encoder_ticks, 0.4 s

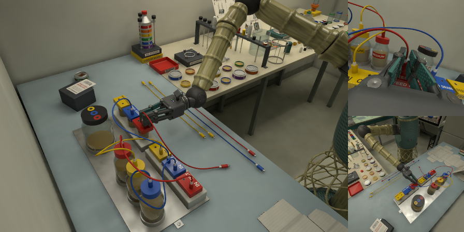R joints 117 35 38 104 -36 45 152, 937 -114 144, 89 46 1, 46 -89 1, 11. Torso joints 523. Camera 929 621 737, -10 -77 -63, -99 12 1
3385,2452,2478,3233,1634,2554,3773,11,523

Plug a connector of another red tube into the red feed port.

3364,2449,2478,3225,1627,2556,3776,0,522
